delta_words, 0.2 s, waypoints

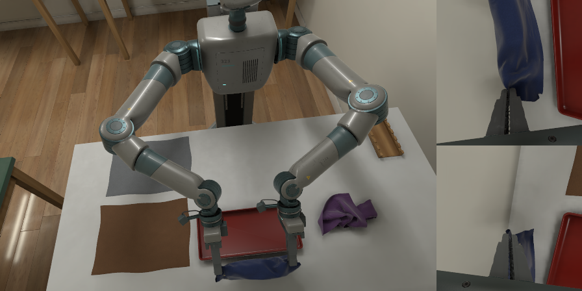R -55 945 104, 8 71 -70, -8 71 70, 4. L 183 953 129, 8 71 -70, -8 71 70, 3. Base. Camera 1934, -5 86 51, 100 6 0

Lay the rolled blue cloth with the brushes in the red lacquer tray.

R down 5 tipaway 0 close 1 L down 5 tipaway 0 close 2 B500500500
